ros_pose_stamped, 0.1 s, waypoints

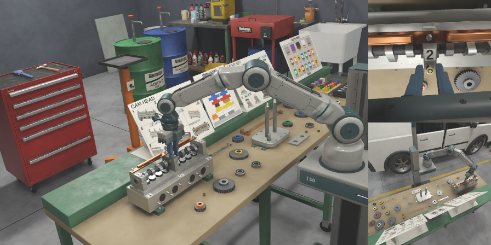R 440 -534 181, -1 0 -100, -100 -6 1, 20. Base. Camera 1350 481 906, -64 -66 -40, -69 72 -9
pose: {position: {x: 0.4404, y: -0.5338, z: 0.1808}, orientation: {x: 0.728, y: -0.686, z: -0.004, w: 0.002}}
gripper: {position: 0.0200}
base: {forward: 0.0000, left: 0.0000, turn_left: 0.000}

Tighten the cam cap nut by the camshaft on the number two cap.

pose: {position: {x: 0.4398, y: -0.5341, z: 0.1804}, orientation: {x: 0.722, y: -0.692, z: -0.004, w: 0.002}}
gripper: {position: 0.0194}
base: {forward: 0.0000, left: 0.0000, turn_left: -0.001}
